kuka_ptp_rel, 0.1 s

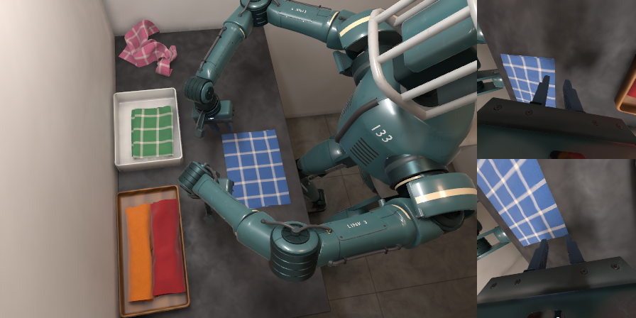R joints 78 41 -90 95 97 -91 -23, 412 -174 71, -32 6 -95, 92 -21 -33, 34. L joints 100 11 -124 76 -52 71 126, 446 40 71, -33 -6 -94, 92 -24 -31, 28. Torso joints 325. Camera 511 372 1063, -12 -40 -91, -99 15 6

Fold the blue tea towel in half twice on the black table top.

R: PTP_REL {A1 0.37, A2 1.07, A3 -0.42, A4 3.01, A5 -0.95, A6 1.07, A7 5.10}
R: GRIP(35.2)
L: PTP_REL {A1 -0.05, A2 0.40, A3 0.66, A4 0.75, A5 -0.97, A6 -0.86, A7 -2.74}
